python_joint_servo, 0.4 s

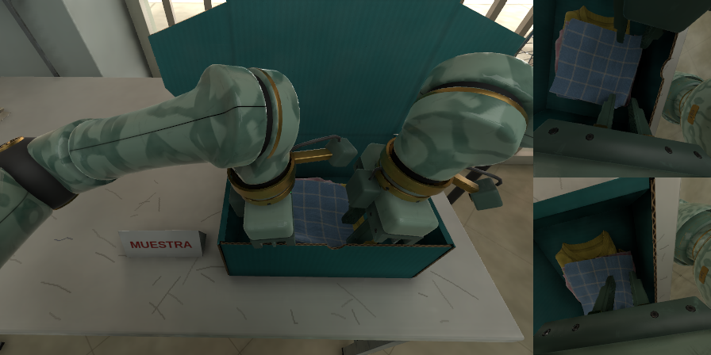R joints 120 47 -99 136 -109 88 152, 392 -128 86, 3 17 -98, -100 0 -3, 25. L joints 88 13 -69 121 124 -127 56, 388 -25 86, 2 -21 -98, -100 1 -2, 24. Torso joints 189. Base. Head 0 50. Camera 213 0 416, 64 0 -77, 0 -100 0
right.servo_j([2.094, 0.814, -1.733, 2.367, -1.910, 1.536, 2.656])
right.gripper.move(0.025)
left.servo_j([1.535, 0.225, -1.204, 2.106, 2.162, -2.211, 0.975])
left.gripper.move(0.024)
torso.move(0.189)
base.move(0.000, 0.000, 0.000)
head.move(0.000, 0.872)

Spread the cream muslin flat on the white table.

right.servo_j([2.160, 0.823, -1.675, 2.346, -1.798, 1.603, 2.593])
left.servo_j([1.628, 0.224, -1.171, 2.096, 2.289, -2.216, 1.009])
left.gripper.move(0.027)
torso.move(0.187)
head.move(0.001, 0.869)
